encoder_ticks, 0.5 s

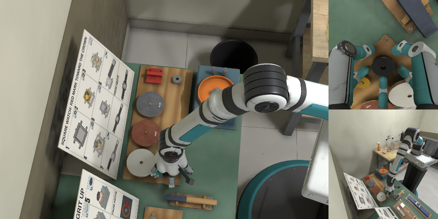R joints -21 55 96 0 28 16, 565 196 27, 0 0 -100, 100 8 0, 59, tips 0 -38 147, 36 -12 147, 22 30 146, -22 30 147, -36 -12 147. Torso joints 830. Base. Camera 349 761 1778, 16 -40 -90, -94 -35 -1
1808,2676,3144,2051,2369,2234,59,0,-38,147,36,-12,147,22,30,146,-22,30,147,-36,-12,147,830,0,0,2048

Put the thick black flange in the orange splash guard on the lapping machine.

1808,2675,3145,2051,2368,2234,45,0,-29,147,29,-9,147,18,25,146,-18,25,147,-29,-9,147,830,0,0,2048
